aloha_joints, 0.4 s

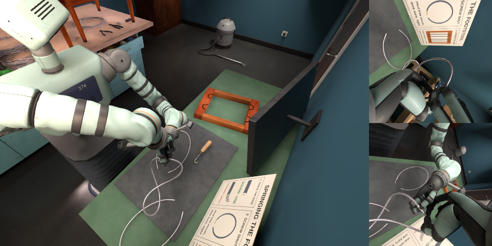R joints 137 29 -128 82 -30 46 89, 520 24 324, 39 -19 -90, -29 90 -32, 0, tips 17 31 91, 20 43 93, 6 36 59. L joints 30 22 -16 110 -113 57 -65, 495 8 321, 19 -81 55, -31 49 82, 0, tips 13 -33 91, 16 -42 92, 5 -38 53. Torso joints 262. Base. Camera 720 -182 834, -37 54 -76, 82 58 1
[0.521, 0.378, -0.282, 1.912, -1.965, 0.988, -1.127, 0.00, 0.013, -0.033, 0.091, 0.016, -0.042, 0.092, 0.005, -0.038, 0.053, 2.389, 0.506, -2.234, 1.435, -0.525, 0.810, 1.547, 0.00, 0.017, 0.031, 0.091, 0.020, 0.043, 0.093, 0.006, 0.036, 0.059, 0.262, 0.000, 0.000, 0.000]

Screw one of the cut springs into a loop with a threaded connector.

[0.443, 0.257, -0.260, 1.927, -1.910, 0.884, -1.151, 0.01, 0.016, -0.045, 0.084, 0.019, -0.029, 0.082, 0.005, -0.038, 0.053, 2.450, 0.388, -2.291, 1.344, -0.604, 1.019, 1.505, 0.00, 0.018, 0.038, 0.087, 0.018, 0.034, 0.085, 0.006, 0.036, 0.058, 0.262, 0.000, 0.000, 0.000]
